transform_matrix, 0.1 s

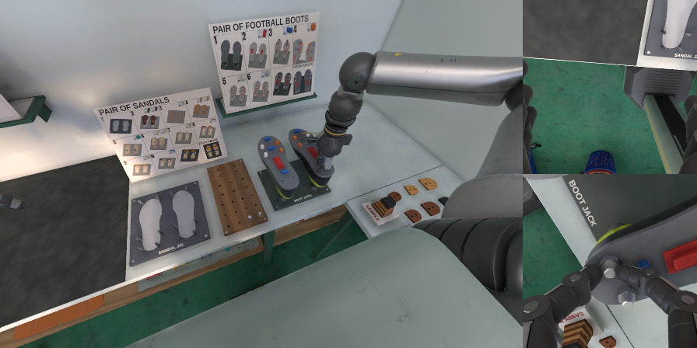R 441 -366 153, 1 0 -100, 93 -36 1, 11, tips 0 -15 145, 23 103 128, 0 13 144, -23 104 128. L 453 424 333, 0 0 -100, 0 -100 0, 126, tips 0 76 145, 23 -74 147, 0 -74 147, -23 -74 147. Base. Head -21 53. Camera 124 -27 660, 56 -22 -80, -36 -93 0
right matrix: 0.355 0.935 0.009 0.441 0.935 -0.355 0.004 -0.366 0.007 0.007 -1.000 0.153; gripper: 0.011; thumb: 0.000 -0.015 0.145; index: 0.023 0.103 0.128; middle: 0.000 0.013 0.144; ring: -0.023 0.104 0.128
left matrix: 1.000 -0.001 -0.002 0.453 -0.001 -1.000 0.000 0.424 -0.002 0.000 -1.000 0.333; gripper: 0.126; thumb: 0.000 0.076 0.145; index: 0.023 -0.074 0.147; middle: 0.000 -0.074 0.147; ring: -0.023 -0.074 0.147
base: 0.000 0.000 0.000
head: -0.367 0.926

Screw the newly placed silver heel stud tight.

right matrix: -0.091 0.996 0.005 0.441 0.996 0.091 0.007 -0.366 0.007 0.006 -1.000 0.154; gripper: 0.016; thumb: 0.000 -0.019 0.145; index: 0.023 0.103 0.129; middle: 0.000 0.017 0.145
left matrix: 1.000 -0.001 -0.003 0.453 -0.001 -1.000 0.000 0.424 -0.003 0.000 -1.000 0.333
